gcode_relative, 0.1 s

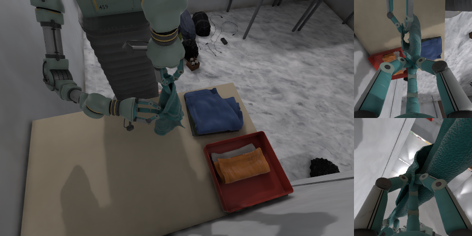R 581 81 307, 31 95 -9, -95 31 0, 0, tips 0 -10 147, 5 5 147, -5 4 148. L 562 113 479, -3 5 -100, -97 -26 1, 0, tips 0 8 148, 3 -7 146, -7 -6 148. Base. Camera 890 29 897, -41 16 -90, 27 96 5

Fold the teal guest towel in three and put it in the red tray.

T1 G91 G1 X0.0 Y0.0 Z0.0 A0.0 B0.0 C0.0 S37.3
T2 G91 G1 X0.0 Y0.0 Z0.0 A0.0 B0.0 C0.0 S39.2
